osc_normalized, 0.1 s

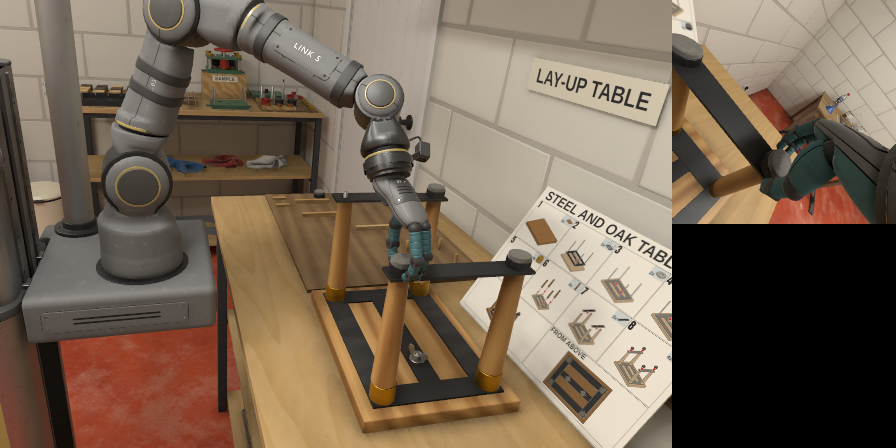R 403 -291 258, -1 1 -100, 8 -100 -1, 41, tips 13 13 105, 21 66 105, 5 66 105. Base. Camera 119 -835 571, 30 87 -40, 95 -29 9

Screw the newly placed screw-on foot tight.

[0.001, 0.004, -0.003, 0.010, -0.006, 0.242, -0.01, 0.000, 0.000, 0.000, 0.000, 0.000, 0.000, 0.000, 0.000, 0.000, 0.000, 0.000, 0.000]
